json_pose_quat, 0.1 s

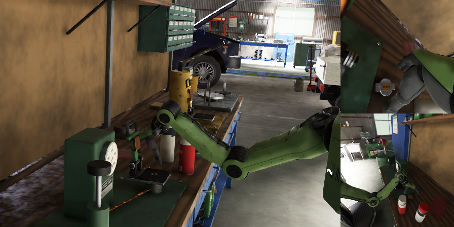R 602 -482 57, -15 -22 -97, 83 -56 0, 93, tips 15 -7 124, 21 100 126, 4 102 125, -12 102 122. Camera 600 992 552, -5 -98 -22, -100 4 6
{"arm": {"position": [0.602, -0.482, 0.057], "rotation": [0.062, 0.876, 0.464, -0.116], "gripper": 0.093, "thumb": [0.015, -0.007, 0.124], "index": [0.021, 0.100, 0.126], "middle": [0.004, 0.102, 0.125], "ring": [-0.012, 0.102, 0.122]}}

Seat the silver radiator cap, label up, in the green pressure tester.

{"arm": {"position": [0.604, -0.484, 0.030], "rotation": [0.061, 0.876, 0.465, -0.116], "gripper": 0.072, "thumb": [0.015, 0.006, 0.124], "index": [0.021, 0.088, 0.126], "middle": [0.004, 0.090, 0.125], "ring": [-0.012, 0.090, 0.122]}}
